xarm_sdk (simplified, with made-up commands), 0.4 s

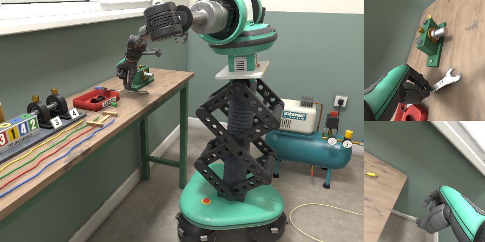R 418 -349 966, 6 -1 -100, 98 -17 6, 17, tips 15 24 125, 15 69 125, 6 44 75, -10 40 66, -21 39 60. L 437 225 847, 11 17 -98, -71 71 4, 0, tips 15 -43 124, 24 -51 125, 6 -51 125, -10 -41 60, -21 -40 55. Base. Camera -233 1300 1227, 33 -85 -40, -93 -36 1
right.set_servo_cartesian([417.7, -348.5, 966.0, 176.6, 0.1, 80.1])
right.set_gripper_position(149)
right.move_thumb(15.2, 24.4, 124.6)
right.move_index(15.0, 68.9, 125.2)
right.move_middle(6.1, 43.6, 74.7)
right.move_ring(-9.9, 39.9, 66.5)
right.move_little(-20.9, 38.7, 59.7)
left.set_servo_cartesian([437.0, 225.2, 846.9, 177.8, 11.3, -135.4])
left.set_gripper_position(0)
left.move_thumb(15.0, -42.5, 124.4)
left.move_index(23.8, -51.4, 125.3)
left.move_middle(5.6, -50.7, 125.2)
left.move_ring(-9.8, -40.9, 60.5)
left.move_little(-21.5, -40.3, 55.1)
base.move(0.0, 0.0, 0.0)

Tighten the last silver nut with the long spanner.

right.set_servo_cartesian([417.6, -348.6, 965.9, 176.6, 0.1, 80.1])
right.set_gripper_position(147)
right.move_thumb(15.3, 24.5, 123.8)
right.move_index(14.7, 69.1, 125.2)
right.move_middle(6.0, 43.6, 74.7)
right.move_ring(-9.9, 40.0, 66.6)
right.move_little(-21.4, 38.7, 59.5)
left.set_servo_cartesian([438.9, 226.4, 838.9, 177.8, 11.4, -135.4])
left.set_gripper_position(5)
left.move_thumb(15.2, -46.3, 123.2)
left.move_index(22.8, -49.7, 125.1)
left.move_middle(6.3, -48.7, 124.2)
left.move_ring(-9.9, -41.0, 60.3)
left.move_little(-20.3, -40.0, 54.7)
base.move(0.0, -0.1, 0.0)
